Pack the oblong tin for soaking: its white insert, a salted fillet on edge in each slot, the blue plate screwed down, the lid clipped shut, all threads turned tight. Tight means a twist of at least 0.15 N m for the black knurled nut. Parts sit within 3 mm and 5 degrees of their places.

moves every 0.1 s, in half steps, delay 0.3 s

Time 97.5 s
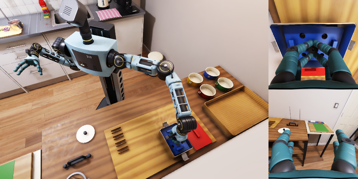C551 R320652411516514402404480482112t519434631i519566631m481566631r481434631e365697479 L559701314500600500463500593000t519505631i519493632m481494631r481506631e541628386

L499496503500448500500t499510501i500490501m500488501r500511501
L499498503500406500500t499504500i500495500m500495500r500505500
L499498503499378498500t500501500i500498500m500499500r500501500
L498498501499368498500
L498498501500366500500
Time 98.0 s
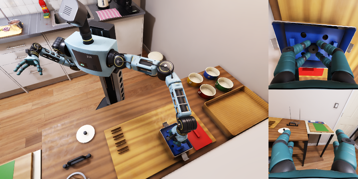C551 R320652411516514402404481482112t519434631i519566631m481566631r481434631e365697479 L559700314500600500445499584018t518517631i519483631m481482631r481517631e541628386

L499498503500364500500
L499498503500364500500
L499498503499364498500
L498498501500366500500
L498498501500366500500
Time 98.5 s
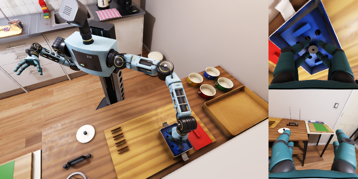C551 R320652411516514402404480482112t519434631i519566631m481566631r481434631e365697479 L559700314500600500400500499019t519517631i519482631m481483631r481517631e541628386

L498498501500364500500
L499498503500364500500
L499498503500364500500
L499496503500366500500
L497496503502366499500
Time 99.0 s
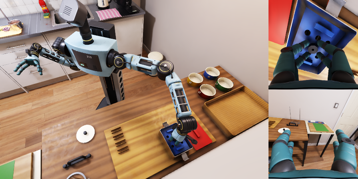C551 R320652411516514402404480482112t519434631i519566631m481566631r481434631e365697479 L559700314500600500450500413019t519517631i519482631m481483631r481517631e541627386

L497498503502366499500
L499500503502364499500
L498498501500364500500
L498498501499364498500
L498498501499366498500
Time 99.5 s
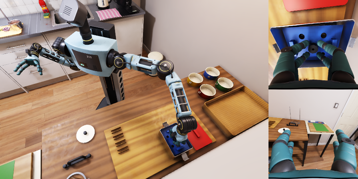C551 R320652411516514402404480482112t519434631i519566631m481566631r481434631e365697479 L559700314500600500548501412019t519517631i519482631m481483631r481517631e541627386

L499498503500366500500
L499498503500364500500e501504502
L499498503500364500500
L498498501500364500500
L498498501500366500500
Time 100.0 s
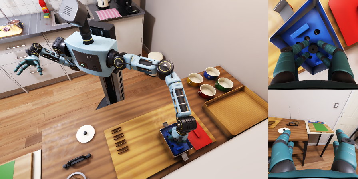C551 R320652411516514402404480482112t519434631i519566631m481566631r481434631e365697479 L559700314500600500600500496019t519517631i519482631m481483631r481517631e541627386

L498498501500366500500
L499498503500366500500
L499498503500372500500
L499498503500410500500
L498496501500454500500
